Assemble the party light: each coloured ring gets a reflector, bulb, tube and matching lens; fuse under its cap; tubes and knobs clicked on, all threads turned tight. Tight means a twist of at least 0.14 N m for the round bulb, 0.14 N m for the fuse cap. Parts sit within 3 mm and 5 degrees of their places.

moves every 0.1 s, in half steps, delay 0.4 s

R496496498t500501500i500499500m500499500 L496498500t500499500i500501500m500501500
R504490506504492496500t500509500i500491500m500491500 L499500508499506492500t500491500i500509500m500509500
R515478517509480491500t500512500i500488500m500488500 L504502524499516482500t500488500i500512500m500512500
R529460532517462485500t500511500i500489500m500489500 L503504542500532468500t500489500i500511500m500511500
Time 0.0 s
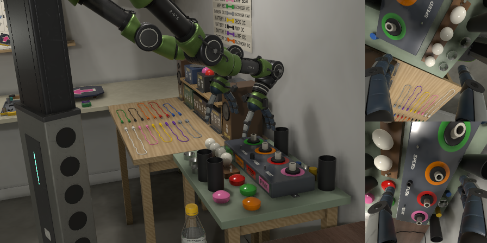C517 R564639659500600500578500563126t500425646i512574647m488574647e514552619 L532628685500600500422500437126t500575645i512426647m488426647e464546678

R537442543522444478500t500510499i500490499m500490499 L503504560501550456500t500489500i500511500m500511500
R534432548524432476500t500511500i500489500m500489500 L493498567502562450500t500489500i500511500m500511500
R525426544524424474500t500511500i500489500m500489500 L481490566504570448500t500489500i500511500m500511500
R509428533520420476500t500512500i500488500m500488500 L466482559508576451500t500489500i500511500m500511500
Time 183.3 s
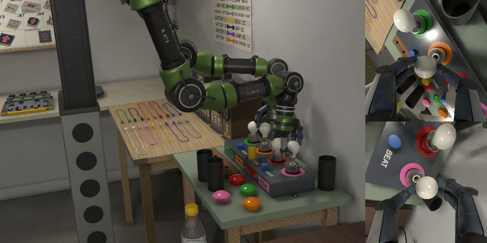C517 R586638610528588538554453570036t500473645i512527646m488525646e498576573 L573637663458588522578547458035t500527645i512475647m488474646e497563666

hold
L496498502
hold
hold
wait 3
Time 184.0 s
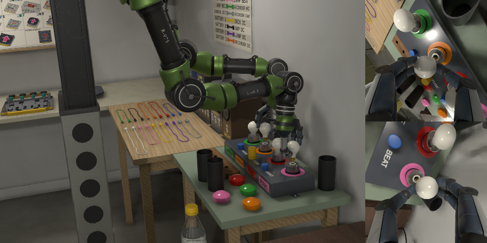C517 R586638610528588538554453570036t500473645i512527646m488525646e498576573 L573637663459588522578547458035t500527645i512475647m488474646e497563666

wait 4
R498502500 L498502500
R498506500 L498504500
R498510502 L498506500
R498512502 L496506500
R498512502 L496508502
R498512500 L496510502
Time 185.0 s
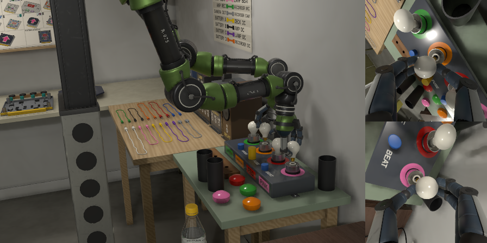C517 R586638610528588538554453570036t500473645i512527646m488525646e498576573 L573638664458588522578547458035t500527645i512475647m488474646e497563666

R498512500m500494499 L498512500
R498512500 L498512500
R498508500 L498512500
L498512500
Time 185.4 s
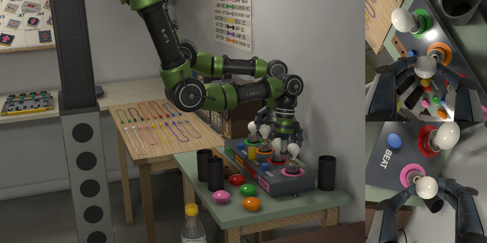C517 R586640610528588538554453570036t500473645i512527646m488525646e498576573 L572639664458588522578547458035t500527645i512475647m488474646e497563666

L498508500
hold
hold
R498502502500516500500 L496502498500528500500
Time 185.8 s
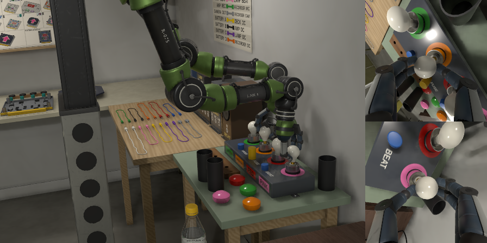C517 R586642610528588538554453570036t500473645i512527646m488525647e499576573 L572641664458588522578547458035t500527645i512475647m488474646e498562666

R496502502500536500500 L496502496500560500500
R496502504500558500500 L494502494500596500500
R494502504500574500500 L490502495500622500500
R494502506500584500500 L488502495500638500500
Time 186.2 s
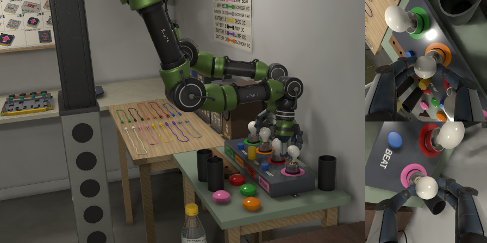C517 R586642610528588537554453570036t500473645i512527646m488525647e499576573 L573642664459588522578547458035t500527645i512475647m488474646e499562666

R494502506500590500500 L488502497500646500500
R496502506500590500500 L488502499498648500500
R497502508500590500500 L488502501498646502500
R497502508500590500500 L488502503500646502500
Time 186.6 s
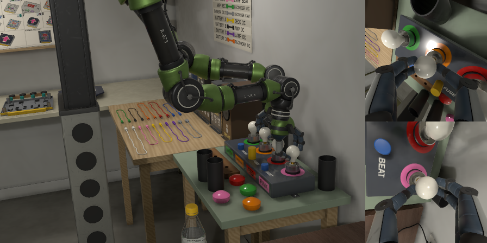C517 R586642610539588526574453549036t500473645i512526646m488525647e497576574 L572642663476588541544547424035t500527645i512475647m488474646e495564665

R499502508502590500500 L488502505500646502500
R501502508502590500500 L488502507500648500500
R501502508502590500500 L491502509500648502500
R501502508500590500500 L493502509500646502500
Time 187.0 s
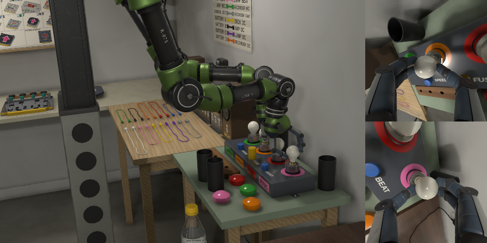C517 R586642611547588503588453506036t500473645i512526646m488525647e497576575 L572642663515588545472547416035t500527645i512475647m488474646e485570665

R503502508500590500500 L495502510500646502500
R503502508502590500500 L497502510502646500500
R504502506502590500500 L499502510502648500500
R504502506502590500500 L501500510502648500500
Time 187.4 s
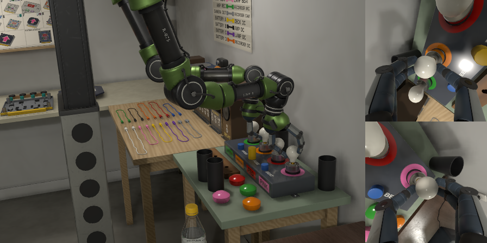C517 R586642611543588479579453461036t500473645i512526646m488525647e499575577 L571642663544588518419547466035t500527645i512475647m488474646e476574667

R504502506502590500500 L503500508502646500500
R506502504502590500500 L505502508502646500500
R506502504502590500500 L506502506502646500500
R506502502500590500500 L506502504502648500500
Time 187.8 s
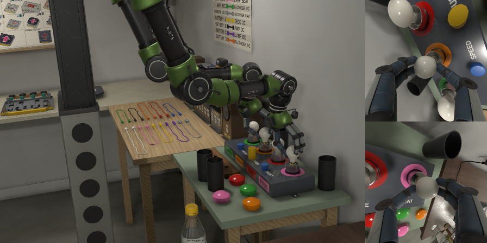C517 R586642612527588461550453427036t500473645i512527646m488526647e504573580 L571642664543588479421548538035t500527645i512475647m488474646e475574670

R506502500500590500500 L508500501502648500500
R506502500500590498500 L508500499502648498500
R506500498502590498500 L506500498502646498500
R506500498502590498500 L506500496502646498500
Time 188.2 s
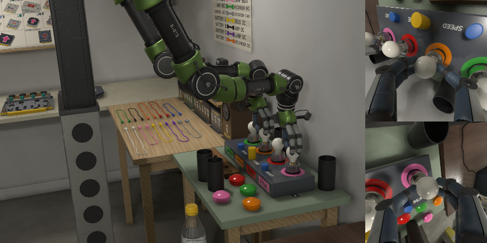C517 R586642612504588453507453412036t500474645i512528646m488527647e509571583 L571643665513588454476548584035t500527645i512475647m488474646e482571672

R506500498502588498500 L506502494502642498500
R504500498500578498500 L504502494500628498500
R504502498500564498500 L502500494500606498500
R502500498500542498500 L500500496500568498500
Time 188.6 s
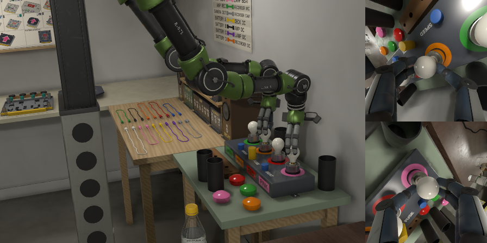C517 R587643612480588457463453420036t500474645i512528646m488527647e515568585 L572643665474588460548548574035t500527645i512475647m488474646e492566672

hold
hold
hold
R498502500500502500500
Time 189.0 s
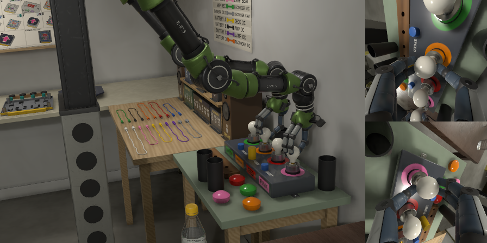C517 R588643612464588469433453443036t500474645i512528646m488527647e518566585 L573643664455588487585547524035t500527645i512475647m488474646e499561670

hold
hold
hold
R498498500
hold
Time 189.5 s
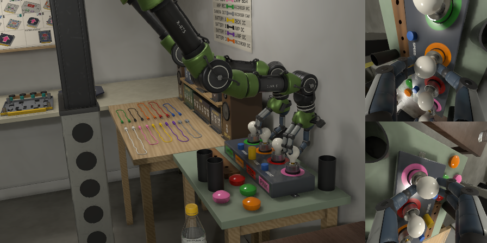C517 R588643612463588471429453447036t500474645i512528646m488527647e519566584 L573643664454588491587547517035t500527645i512475647m488474646e499561669

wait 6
R498500500t500505499i500493499m500494499 Lt500494499i500505499m500505499
R498502500500498500500t500501500i500498500m500498500 Lt500498500i500502500m500501500
Rt500499500i500501500m500501500 Lt500501500i500499500m500499500
R498502500500496500500t500498500i500502500m500502500 L496500500500496500500t500502500i500498500m500498500
R498500500500474500500t500496500i500503500m500503500 L496500502500478500500t500503500i500497500m500497500
R496498502502444500500t500495500i500504500m500505500 L496498502500452500500t500505500i500495500m500496500
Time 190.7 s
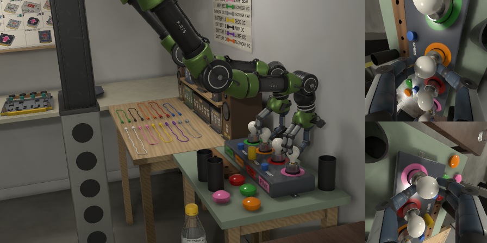C517 R588643612462588472429453447036t500474645i512528646m488527647e519566584 L573643664454588491587547517035t500527645i512475647m488474646e499561669

R494496502502410500500t500495500i500504500 L496496504500422500500i500494500m500496500
R490496505500384500500t500496500i500501500 L494496506500400500500i500496500
R488496505500368500500 L492498507500386500500m500498500
R486498503500362500500m500500499 L490498507500380500500
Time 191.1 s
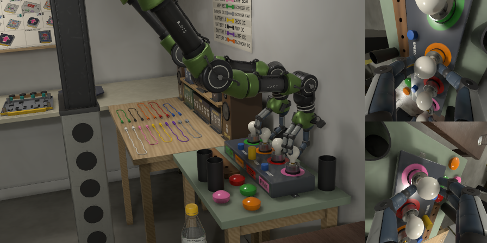C517 R588643612465588469434453442042t500471645i512531647m488530647e519566585 L572643664455588488585547523040t500530645i512472647m488471646e499561669

R488500501500360500500 L490498505500378500500
R490500499500360500500 L490498503500378500500
R490500497500360502500 L490500501500378502500
R490500495500360502500 L492500501500378502500
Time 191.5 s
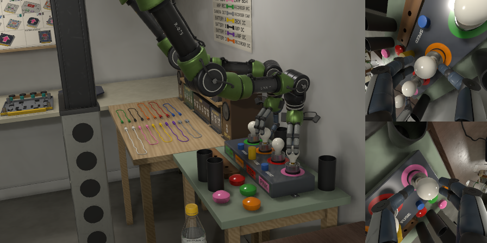C517 R587643612491588453484453413049t500467645i512533647m488533647e514568585 L572643665469588465559547565048t500533645i512468647m488468646e495564671

R491500493500360502500 L492498499500378502500
R493498492502360500500 L492498499500380500500
R495498492502360500500 L492500497500380500500
R495498490500358500500 L492500495500380500500
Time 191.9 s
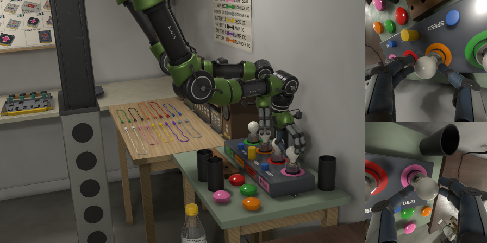C517 R586643612528588462552453429049t500467645i512533647m488533646e505573581 L571643665499588453502547588048t500533645i512468647m488468646e487569672

R497500490498358500500 L492500495500378502500
R499500492498358500500 L493498492500378502500
R501500492498360502500 L495500492500378500500
R504500494498360502500 L497500492500378500500
